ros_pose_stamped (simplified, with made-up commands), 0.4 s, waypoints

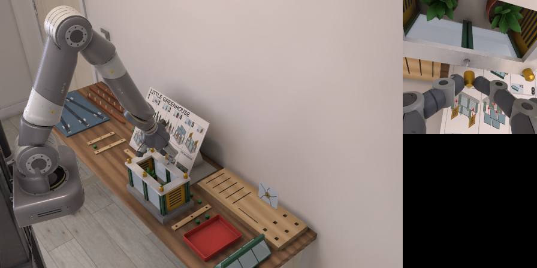R 492 167 1019, 35 25 -90, -52 86 4, 11, tips 0 -19 175, 30 97 176, 0 15 178, -30 97 175. Camera 189 -1141 2026, 27 78 -57, 94 -34 -2
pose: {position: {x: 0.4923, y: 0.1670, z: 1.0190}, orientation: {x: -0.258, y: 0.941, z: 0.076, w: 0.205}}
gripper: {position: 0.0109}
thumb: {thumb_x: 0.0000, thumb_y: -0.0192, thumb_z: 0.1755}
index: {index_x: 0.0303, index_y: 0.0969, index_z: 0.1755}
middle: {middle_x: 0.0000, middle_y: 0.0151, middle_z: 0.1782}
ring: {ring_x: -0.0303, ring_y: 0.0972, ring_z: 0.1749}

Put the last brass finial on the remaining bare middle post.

pose: {position: {x: 0.4930, y: 0.1628, z: 1.0115}, orientation: {x: -0.253, y: 0.943, z: 0.070, w: 0.207}}
gripper: {position: 0.0000}
thumb: {thumb_x: 0.0000, thumb_y: -0.0141, thumb_z: 0.1735}
index: {index_x: 0.0303, index_y: 0.0979, index_z: 0.1745}
middle: {middle_x: 0.0000, middle_y: 0.0072, middle_z: 0.1751}
ring: {ring_x: -0.0303, ring_y: 0.0973, ring_z: 0.1748}
